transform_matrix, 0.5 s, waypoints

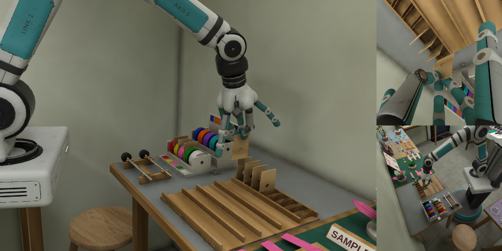R 627 88 155, 26 18 -95, -34 94 8, 1, tips 0 -8 146, 99 -32 141, 7 7 147, -6 6 149, -96 -31 142. Base. Camera 300 -808 448, 19 94 -28, 98 -18 4
matrix: -0.903 -0.339 0.265 0.627 -0.300 0.937 0.178 0.088 -0.309 0.082 -0.948 0.155; gripper: 0.001; thumb: 0.000 -0.008 0.146; index: 0.099 -0.032 0.141; middle: 0.007 0.007 0.147; ring: -0.006 0.006 0.149; little: -0.096 -0.031 0.142
base: 0.000 0.000 0.000

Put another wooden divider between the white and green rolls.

matrix: -0.903 -0.340 0.261 0.556 -0.300 0.936 0.182 0.187 -0.306 0.086 -0.948 0.155; gripper: 0.000; thumb: 0.000 -0.001 0.142; index: 0.100 -0.033 0.140; middle: 0.000 0.000 0.142; ring: 0.002 -0.003 0.142; little: -0.089 -0.028 0.145
